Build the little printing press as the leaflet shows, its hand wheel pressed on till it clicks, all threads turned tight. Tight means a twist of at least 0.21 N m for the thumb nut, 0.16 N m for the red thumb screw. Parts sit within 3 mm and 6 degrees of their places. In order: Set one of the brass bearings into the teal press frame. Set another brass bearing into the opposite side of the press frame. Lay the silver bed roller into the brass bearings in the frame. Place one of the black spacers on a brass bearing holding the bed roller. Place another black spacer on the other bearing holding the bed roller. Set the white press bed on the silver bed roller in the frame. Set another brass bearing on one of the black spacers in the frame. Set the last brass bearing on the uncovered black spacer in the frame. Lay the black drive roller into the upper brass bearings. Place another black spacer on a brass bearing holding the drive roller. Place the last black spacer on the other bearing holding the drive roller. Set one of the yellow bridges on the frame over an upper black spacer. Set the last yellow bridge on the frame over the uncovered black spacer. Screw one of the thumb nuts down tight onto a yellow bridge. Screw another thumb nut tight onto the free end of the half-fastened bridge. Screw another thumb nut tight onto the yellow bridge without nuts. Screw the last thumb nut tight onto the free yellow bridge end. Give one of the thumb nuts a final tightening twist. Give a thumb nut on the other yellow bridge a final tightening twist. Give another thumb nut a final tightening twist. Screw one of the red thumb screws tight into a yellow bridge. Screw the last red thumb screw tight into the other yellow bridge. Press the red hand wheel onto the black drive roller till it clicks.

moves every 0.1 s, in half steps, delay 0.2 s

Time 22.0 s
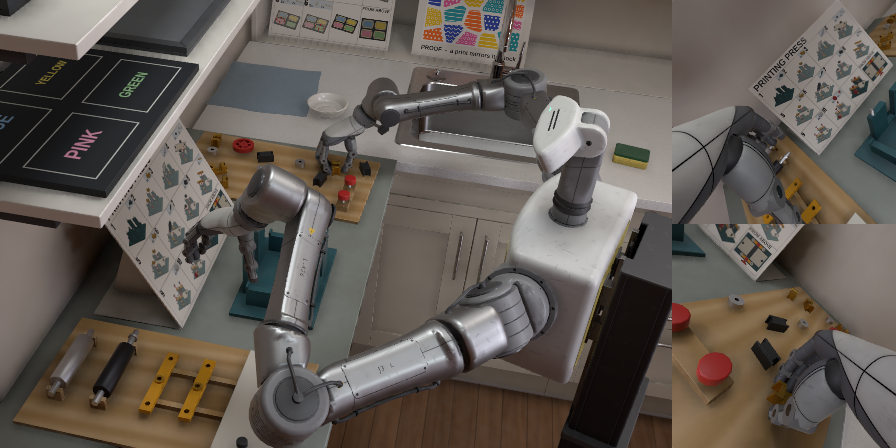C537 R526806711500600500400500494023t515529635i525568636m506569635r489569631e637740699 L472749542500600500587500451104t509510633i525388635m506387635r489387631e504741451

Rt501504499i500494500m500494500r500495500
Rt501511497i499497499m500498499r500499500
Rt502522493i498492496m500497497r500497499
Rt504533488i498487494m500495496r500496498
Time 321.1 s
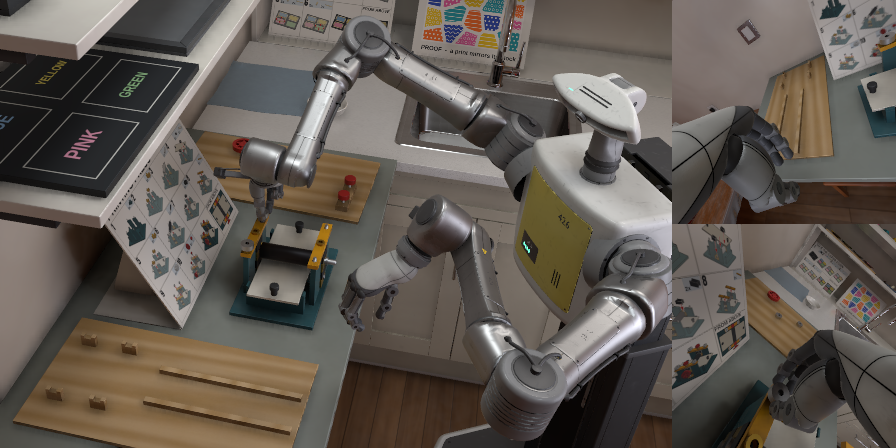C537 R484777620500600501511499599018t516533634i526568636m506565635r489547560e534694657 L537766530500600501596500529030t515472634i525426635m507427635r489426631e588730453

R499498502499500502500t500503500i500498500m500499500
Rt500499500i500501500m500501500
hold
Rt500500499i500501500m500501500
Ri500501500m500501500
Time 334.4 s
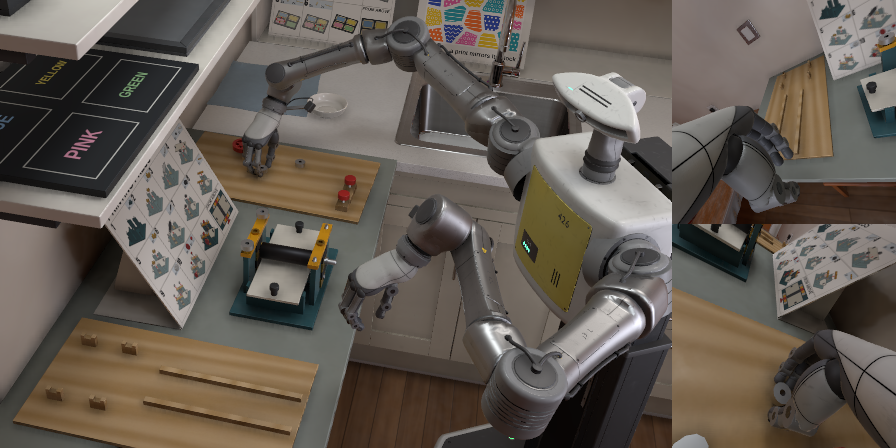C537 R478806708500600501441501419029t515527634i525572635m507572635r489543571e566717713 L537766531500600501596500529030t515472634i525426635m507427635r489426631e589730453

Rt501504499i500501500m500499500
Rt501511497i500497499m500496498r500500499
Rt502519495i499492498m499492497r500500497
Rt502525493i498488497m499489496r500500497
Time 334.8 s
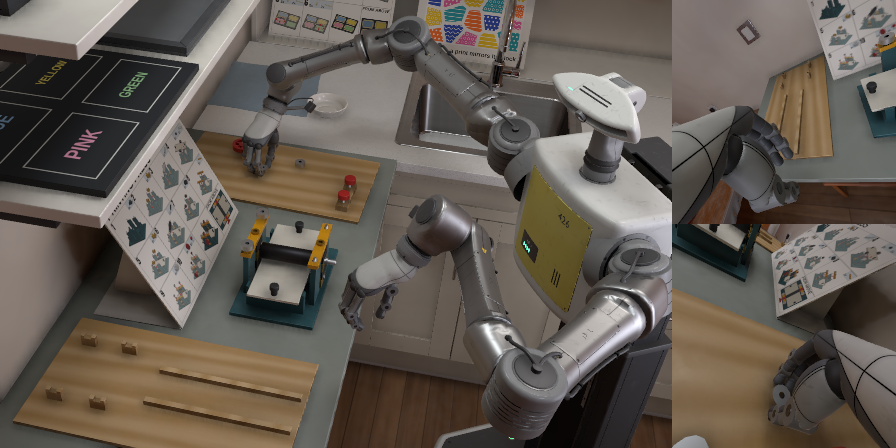C537 R478806708500600500440500420024t515528635i526569635m507568635r489543571e567717713 L537766531500600501596500529030t515472634i525426635m507427635r489426631e589730453

Rt502523493r500500497
Rt502520494i499491497m500492497r500500497
Rt501517495i499492498m500494498r500500497
Rt501515496i499493498m500495498r500501497
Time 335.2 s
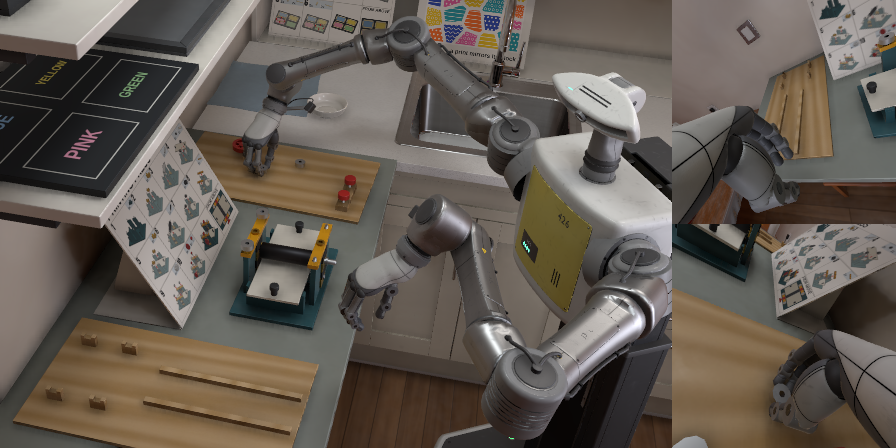C537 R478806708500600500440500420019t515532634i525567635m506566634r489544567e567717713 L537766531500600501596500529030t515472634i525426635m507427635r489426631e589730453

Rt500509498i499496499m500497499r500501497
R502486497t500508498i499497499m500498499r500501497
R502468497t500508498r500501497
R505436492500498500500t500508498
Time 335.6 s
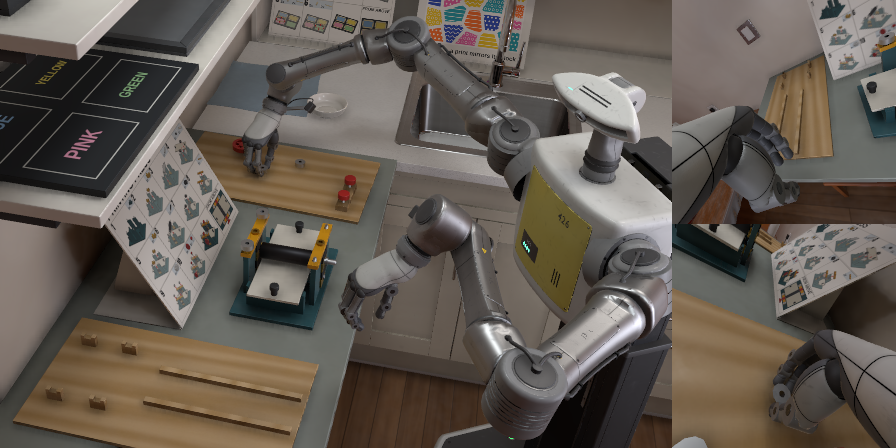C537 R478806708500600500440500420020t515531634i526568635m506566635r489545563e567717713 L537766531500600501596500529030t515472634i525426635m507427635r489426631e589730453

R511406483500494500500t500509498i499495499m500496499r500501499
R521400459500478500500t500510497i499494498m500495498r500501499
R531414432500458500500t500510497
R535438418500442500500t500510497
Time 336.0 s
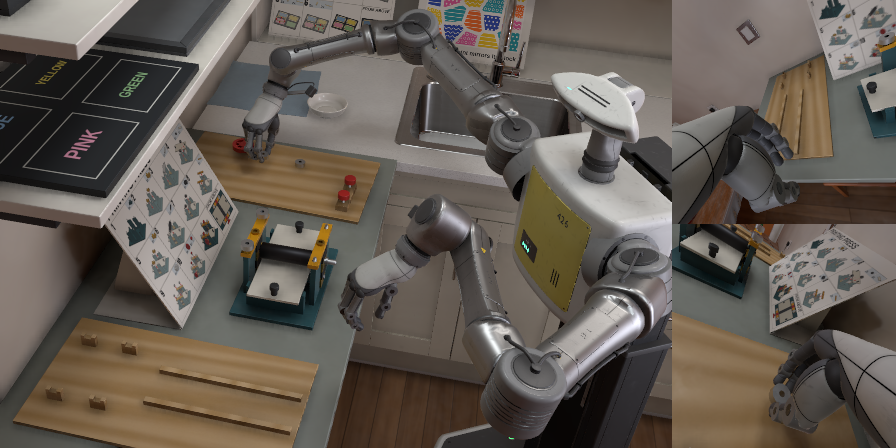C537 R479794706500600500442500419020t515531634i525568635m506567635r489546561e571713715 L537767531500600501596500529030t515472634i525426635m507427635r489426631e589730453

R536456416501434498500t500512497i499494498
R534466415499428497500t500516496i499492498m500494498
R535470418499428497500t500516496e456494472
R535474418498426499500t500516496e454492469
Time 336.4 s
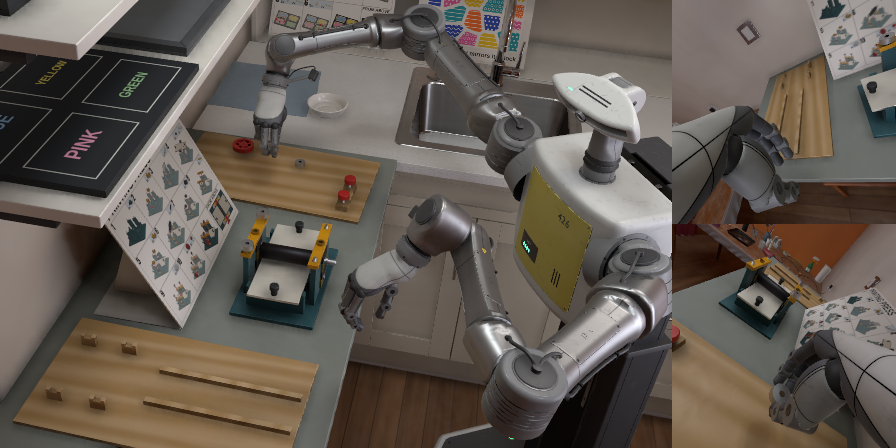C537 R485780691499600501477501403020t515531634i525568635m506566635r489546560e573710715 L537766531500600501596500529030t515472634i525426635m507427635r489426631e589730453

R537476419498426499500t500513496e452494467
R536478421499426497500t499511497i499494498m500494498
R535482422499426497500t499509497m500495498
R533482421499426497500t499508498m500496498
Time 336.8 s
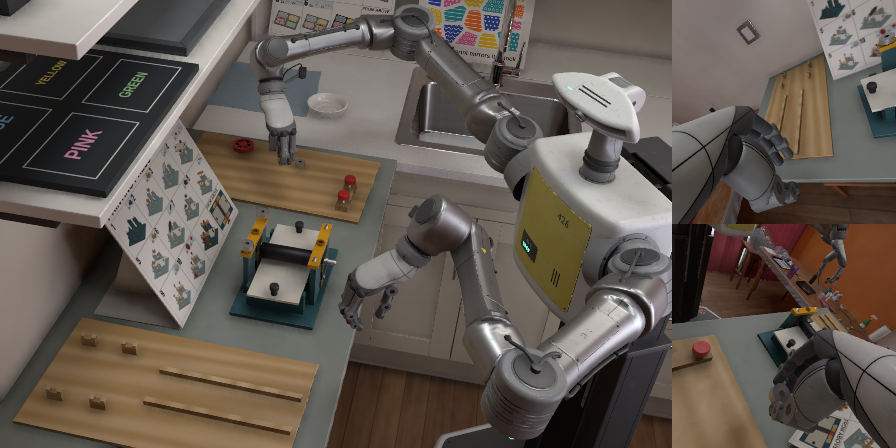C537 R493774672499600500536501407019t516532634i526568635m507567635r489546560e566708710 L537766531500600501596500529030t515472634i525426635m507427635r489426631e589730453

R533484421501426498500t499508498i499495499
R533484421501426498500t499511497i499494498e448494451
R536484421499426497500t499513496m500495498e450490448
R536484421499426497500t499513497e451492446
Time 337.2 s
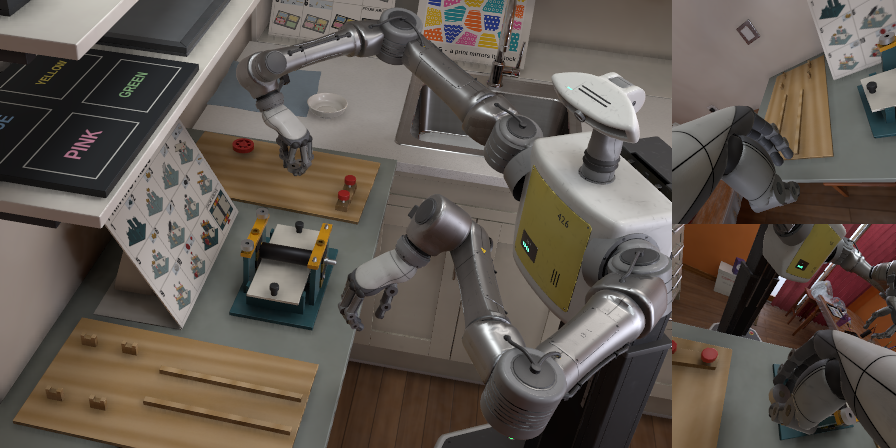C537 R499771658499600500575501434020t515531634i526568635m507566635r489546560e557708703 L537767531500600501596500529030t515472634i525426635m507427635r489426631e589730453

R536486421501426498500t499514496i499493498e452494444
R536488421501428498500t499515496m500494498e452494441
R537490419501430498500t499514496e454494438
R536494416500430500500t499514496e454496434
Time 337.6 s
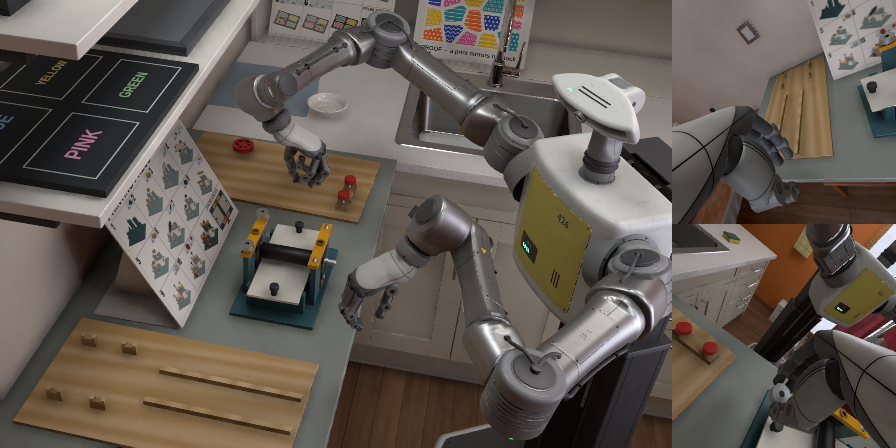C537 R507768640499600500599501490019t515532634i526568635m507566635r489546560e548706693 L537766531500600501596500529030t515472634i525426635m507427635r489426631e588730453

R537496415500432500500t499513497e456496430
R536504421501442498500t499513497m499495498
R532514430499454497500t499512497e465500435
R523522453498474499500t499511497i499494498e478496453
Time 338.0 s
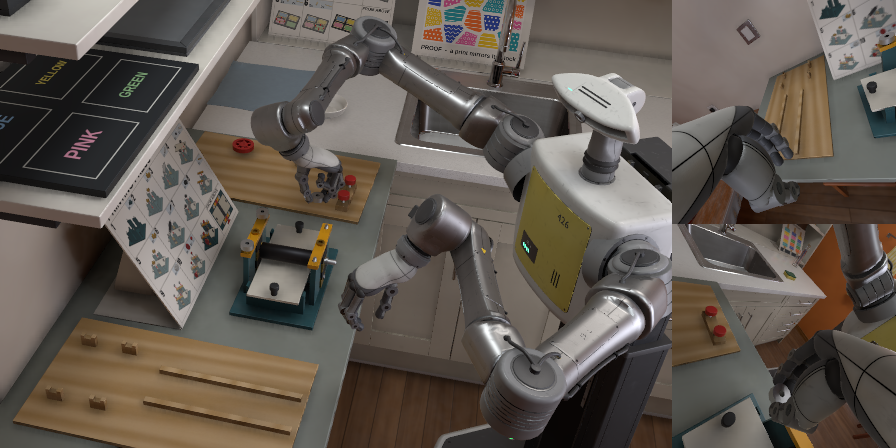C537 R514768622499600501592500540019t515532634i526568635m507567635r489546560e540704680 L537766531500600501596500529030t515472634i525426635m507427635r489426631e588730453

R512522477500490500500t499510497m500496498e489494472
R506514494t498509498
Rt498510498i499495499m500496499
R504498500497500501500t499512497i499494499
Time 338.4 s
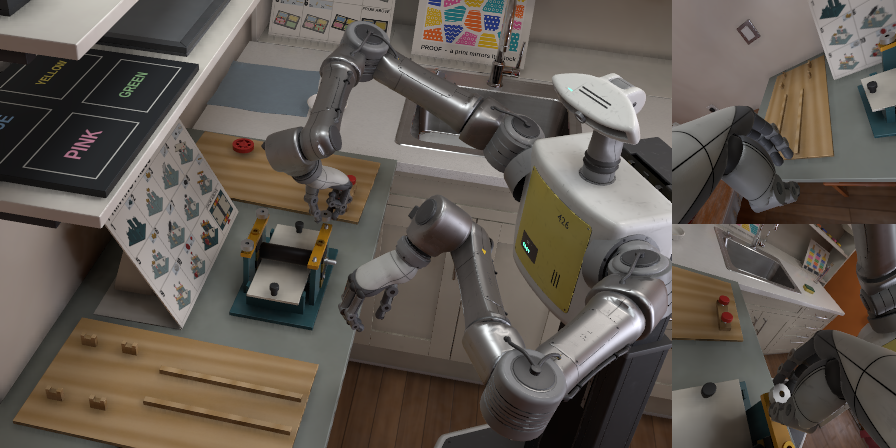C537 R518772613500600501583499555020t515531634i526567635m506566635r489546560e535703671 L537767530500600501596500529030t515472634i525426635m507427635r489426631e588730453

Rt499512497
R503498499t498509497i499495498m500497498
Rt498506498i499496498m500498499
Rt498505499i499497499r500500501
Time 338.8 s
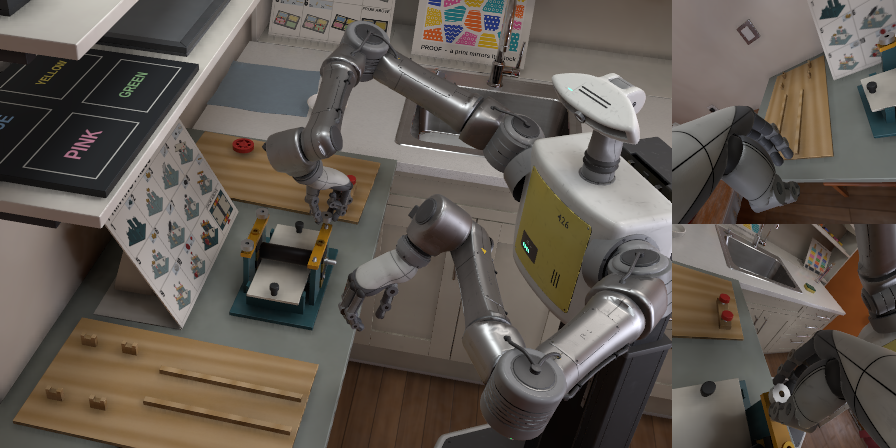C537 R518772613500600500583500555020t515532634i526568636m506567635r489546560e535703671 L537766531500600501596500529030t515472634i525426635m507427635r489426631e588730453

Rt498509498i499495499m500497499
R500498500502500501500t499514496i499493498m500495498
Rt499514496m500494498
Rt499513497i498492498
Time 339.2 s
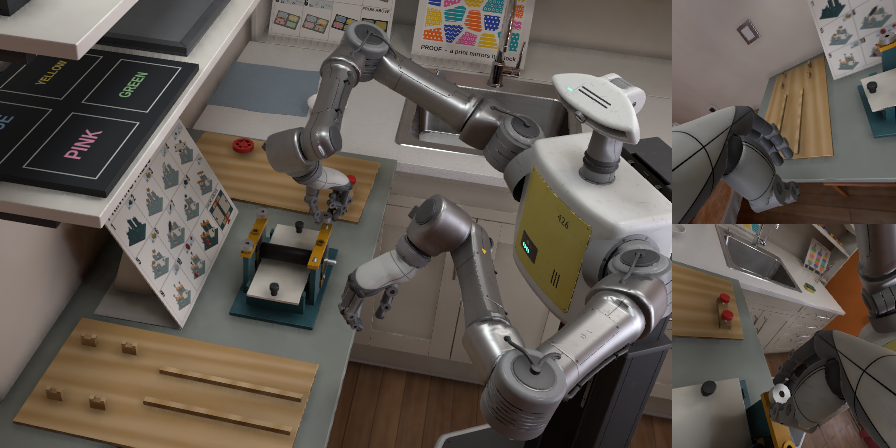C537 R518773613500600500583500555020t515531634i526568635m506567635r489546561e535703671 L537767531500600501596500529030t515472634i525426635m507427635r489426631e588730453

Rt498512497r500500499
Rt498511497i499493498m500495498
R504500498t498510497i499495498m500497499
R508504495t498509498
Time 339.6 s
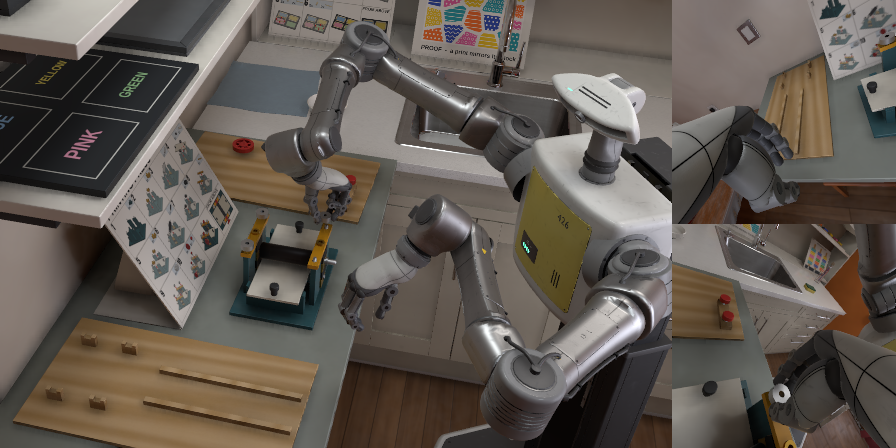C537 R518773613500600500583500555020t515531634i525567635m507566635r489546560e535703671 L537767531500600501596500529030t515472634i525426635m507427635r489426631e588730453

R509508494498500499500t498508498
R506510494t498509498
R504512498t498510498
R504510500t498511498i499494499
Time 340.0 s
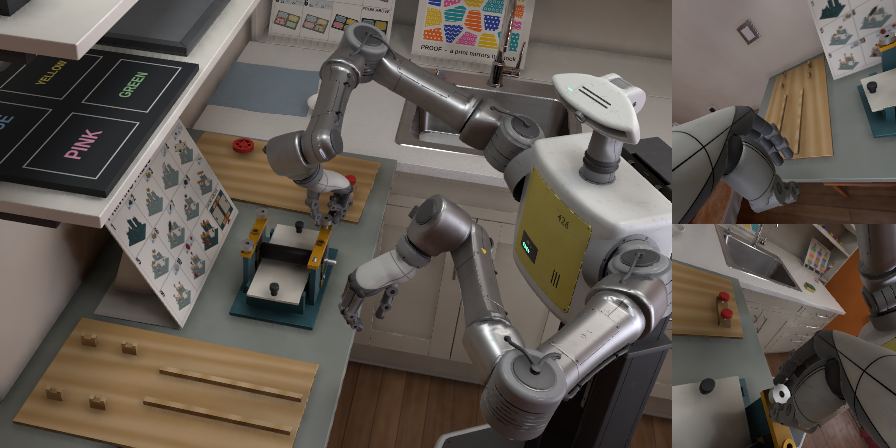C537 R518774612500600500583500555020t515531634i525567635m507566635r489546560e535704670 L537766531500600501596500529030t515472634i525426635m507427635r489426631e588730453

R503506502t498511497
Rt498511497i499495499
R502504501t498509498i500496499m500498500
Rt497508498m500499500
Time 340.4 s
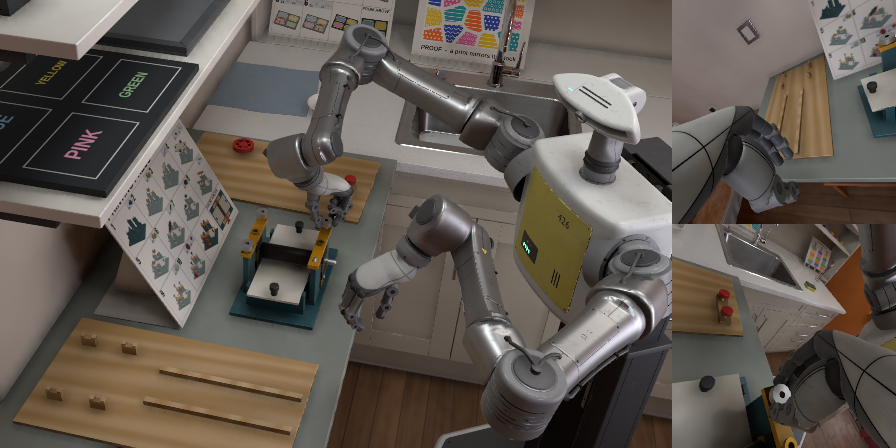C537 R519775612500600500583500555020t515530635i525567635m507566635r489546560e534705670 L537766530500600501596500529030t515472634i525426635m507427635r489426631e588730453

Rt497508498i500496499r500500501
R503504502500504500500t498507498i499497499
R504502500500518500500t498507498r500500502
R504500500500544500500t498508498r500499502
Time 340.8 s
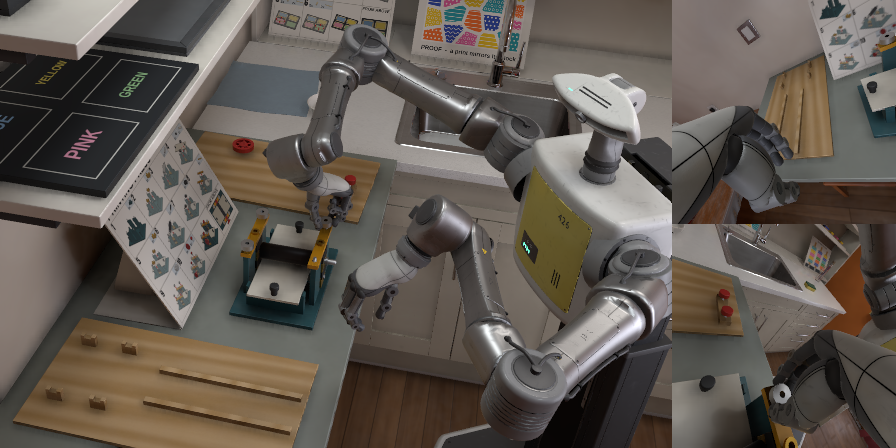C537 R519775612500600500583500555020t515530634i526567635m507566635r489546561e534705670 L537767530500600501596500529030t515472634i525426635m507427635r489426631e588730453

R504500500500582500500t498511498i499496499m500498499r500500501e515496528
R503500502500608500500t498513497i499494498m500496498r500500499
R502500501500618500500t498513497e538498567
R502500504498622499500t498511497m500497499e551494577
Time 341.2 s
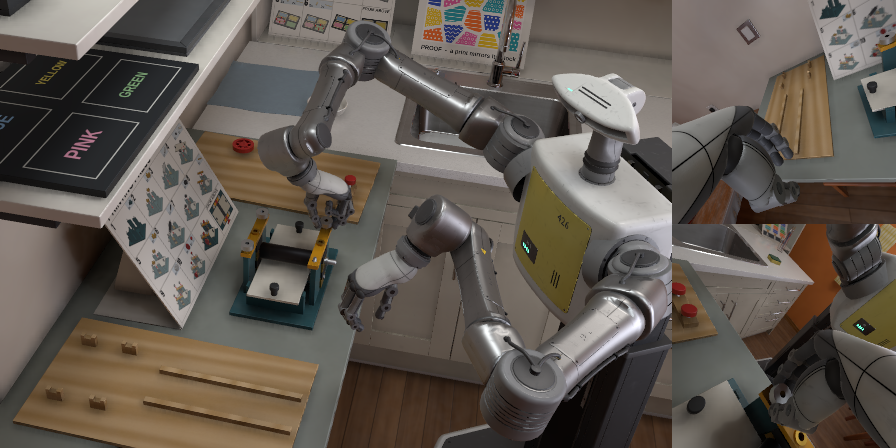C537 R519776612499600500599500515020t515531634i525567635m507566635r489546562e536704674 L537767530500600501596500529030t515472634i525426635m507427635r489426631e588730453

R501498503497622501500t498509497r500501499
R502496501497622501500t497509497e570488580
R503496502497622501500t497508498
R503496502497616501500t498511498i499492498m500497499
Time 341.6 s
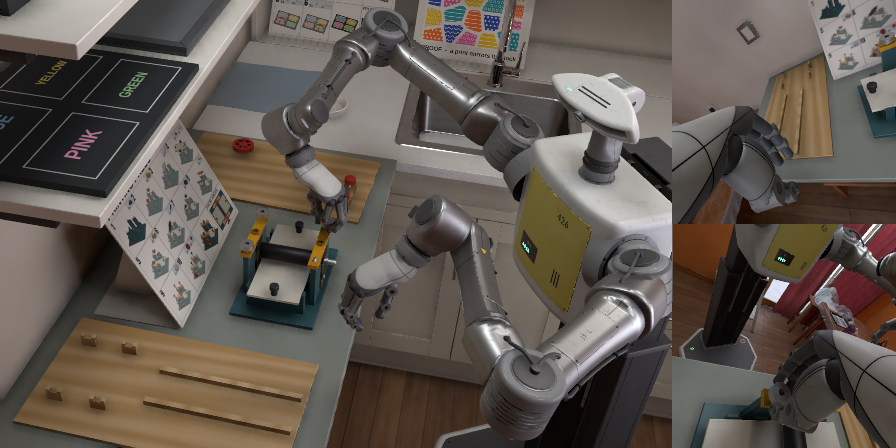C537 R518776612500600501574501432019t515532634i526568635m507566635r489547561e547703690 L537767531500600501596500529030t515472634i525426635m507427635r489426631e588730453

R503496502497602501500t498513497m500496499e567490551
R503496502499592502500t498512497
R504496500499576502500t497509498i499493498m500497499
R506496499496556502500t497505498i499494498m500498499
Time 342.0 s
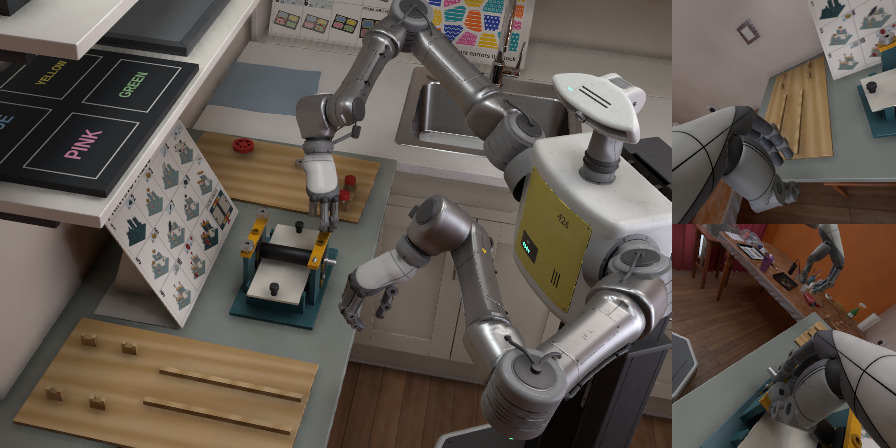C537 R518776612500600501511501401019t516532634i526568636m507566635r489547560e562700704 L537766531500600501596500529030t515472634i525426635m507427635r489426631e589730453

Rt498503499i499497499m500499499
R506496499499492502500t500501500i500501500m500499500e496492495
R506496499500460500500t500501500m500501500e477494483
R506496499500432500500t500499500e460512477
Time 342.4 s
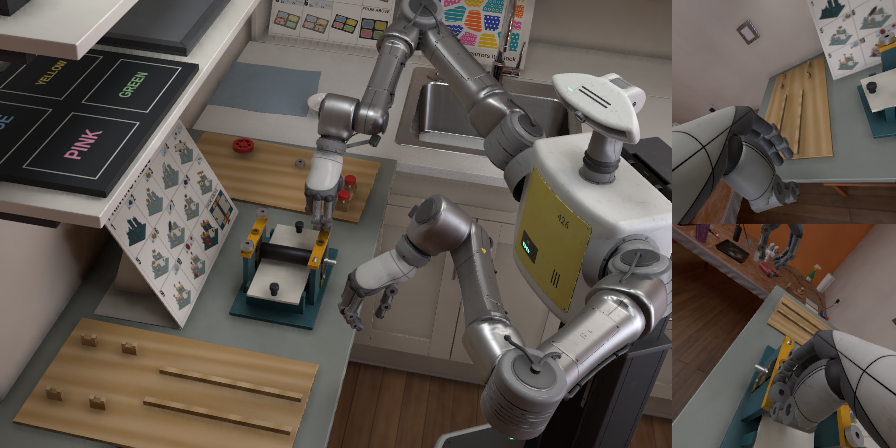C537 R518776613500600500471500404020t515531634i526569636m507567635r489547560e569701709 L537766531500600501596500529030t515472634i525426635m507427635r489426631e588730453

R504496500500416500500i500501500m500501500e445526470
R504496500501400498500t500499500m500501500
R504496498499386497500t499496500i500504500m500505500r500500501
R502498497499380497500i499504499m500506499r500498505
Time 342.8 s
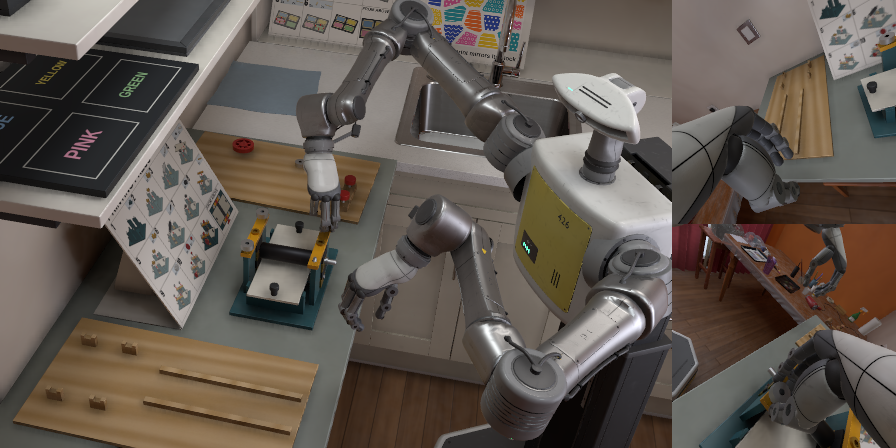C537 R518776613499600500523501403024t515531634i527572636m507569636r489547560e562703705 L537767531500600501596500529030t515472634i525426635m507427635r489426631e588730453

R502498497501380498500i499503500m500506499r500499506e415518414
R502498497503380499500m500502500r500499506
R502498497502380501500t500502500i500499500m500499500r500498506e433510408
R502500497503380502500t501506500i500495500m500495500
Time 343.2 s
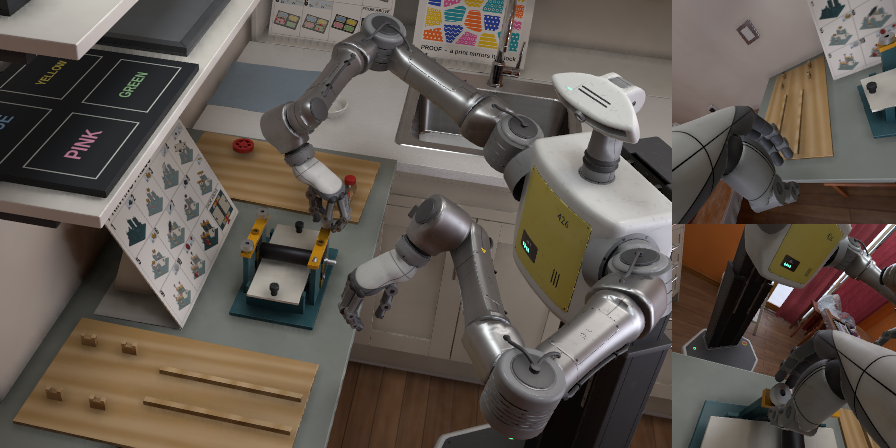C537 R518775613500600498589499455033t515527634i526576636m507576635r489546566e546707691 L537766531500600500596500529030t515472634i525426635m507427635r489426631e588730453

R502498497503382502500i500494500m500495500r500499503e455508422
R501498498504408500500t501504500i500494500m500495500
R503496499503442502500t500501500i500499500m500499500
R503498502503484502500t501508498i499495498m500498499r500500499
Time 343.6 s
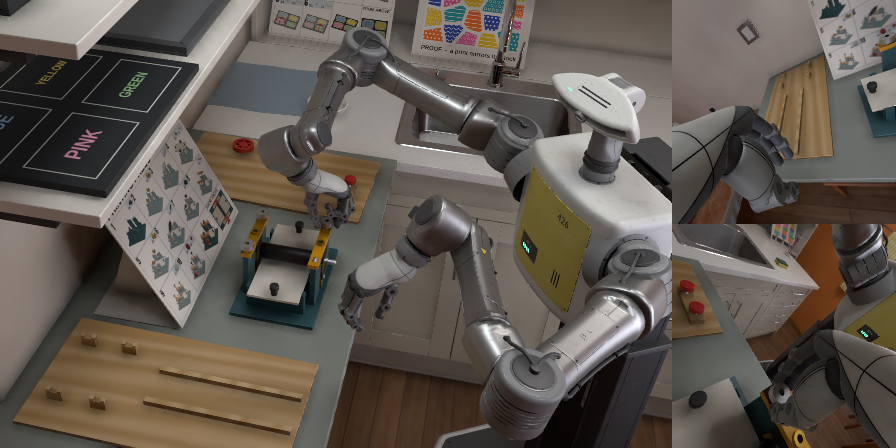C537 R519776612501600498592500539024t515532634i526571636m507571635r489544571e535709675 L537767531500600501596500529030t515472634i525426635m507427635r489426631e588730453

R502498501503518502500t501516495i499491497m500494497r500500497
R502498501502560501500t502519494i499491497m500493497r500500497e510496518
R502498501502598501500t502520493i498489497m500493497r500500497
R502498504502618501500t502519494m500494498r500500497e535492560
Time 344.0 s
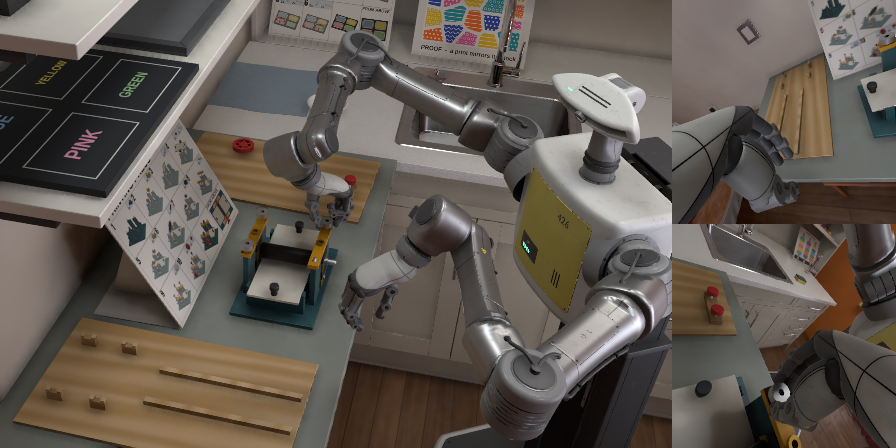C537 R519776612500600500590500543020t516533634i526570635m507568634r489544569e534709672 L537767531500600501596500529030t515472634i525426635m507427635r489426631e588730453

R505498503500622500500t501519494r500500497
R505498503499622502500t501519494r500500497e559490579
R503498502499620502500t501518494i499490497m499496499r500501497
R503498502497620501500t501517495i499491498r500501497
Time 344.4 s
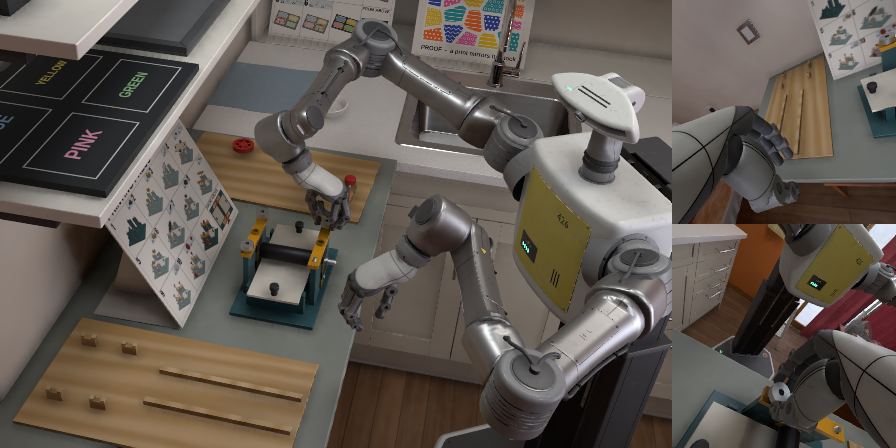C537 R518776612500600501592500460019t516533634i526569635m507567634r489544566e541707685 L537767531500600501596500529030t515472634i525426635m507427635r489426631e588730453

R504498500497620501500t501516495i498492498m500497499r500501497e578486571
R506498501499612502500t501514496i498492498
R504500500499600502500t501513496m500498499r500501498
R506500499497588501500t501512497i499492498
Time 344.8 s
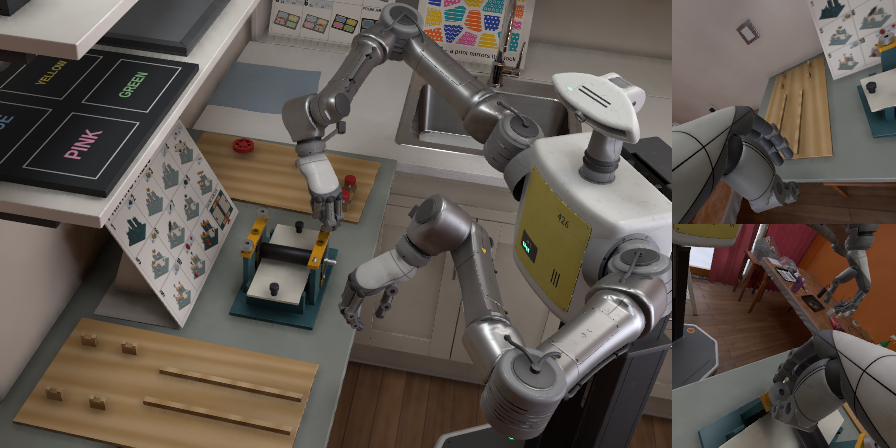C537 R518776613500600501528501404019t516534634i526570636m506568634r489545562e557704701 L537766531500600501596500529030t515472634i525426635m507427635r489426631e588730453

R506498499496566502500t500512497m500498500r500501499
R507498497496540502500t500508498i499495499m500499500
R505498496499504502500t500502500i499499500m500499500
R504500498500472500500t500500499i500501500m500500499r500499501
